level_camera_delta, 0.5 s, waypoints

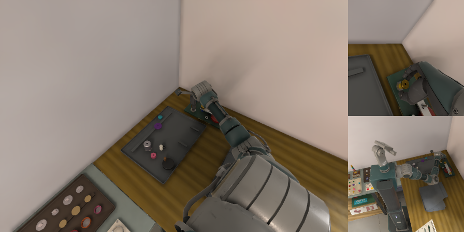R 109 626 637, 0 100 1, 4 -1 100, 36, tips 15 21 124, 23 73 125, 6 73 125, -10 41 63, -22 40 56. Base. Head -46 48. Camera 683, 0 75 67, 100 0 0

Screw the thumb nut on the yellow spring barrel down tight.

R501499501500397499493t501506499i500496499m500496499r500499502l501499502
